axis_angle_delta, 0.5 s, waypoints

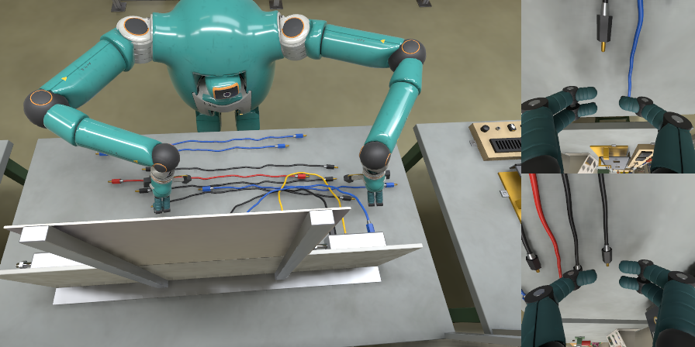R 473 -209 51, 9 -32 -94, 97 25 1, 27, tips 0 -23 130, 12 21 130, -12 22 130. L 487 471 59, 5 33 -94, -99 14 0, 27, tips 0 23 129, 12 -22 131, -12 -21 130. Base. Camera 825 58 931, -43 6 -90, 7 100 3

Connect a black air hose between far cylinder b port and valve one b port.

right position: -0.1 0.0 -5.0; rotation: 0.00 0.00 -1.00 1.0; gripper: 2.8; thumb: 0.0 0.0 -0.1; index: 0.0 0.0 0.0; middle: 0.0 0.0 0.0
left position: 0.0 0.0 0.0; gripper: 2.7; thumb: 0.0 0.0 0.0; index: 0.0 0.0 0.0; middle: 0.0 0.0 0.0
base: 0.0 0.0 0.0
